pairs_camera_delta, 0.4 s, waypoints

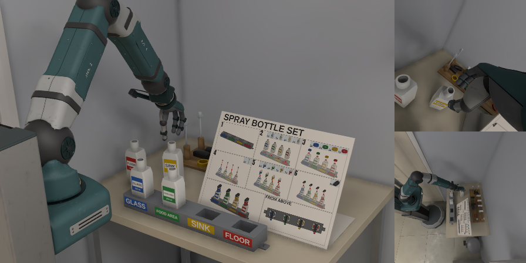R -82 5 1859, -8 90 43, 55 -32 77, 43, tips 16 18 125, 24 76 125, 6 75 125. Base. Camera 889, -4 -93 -38

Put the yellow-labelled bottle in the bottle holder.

position x=-1 y=+0 z=+20 rotation rx=+0.6 ry=-0.6 rz=-0.3 grip=+1 thumb thumb_x=+0 thumb_y=+0 thumb_z=+0 index index_x=+0 index_y=+0 index_z=+0 middle middle_x=+0 middle_y=+0 middle_z=+0
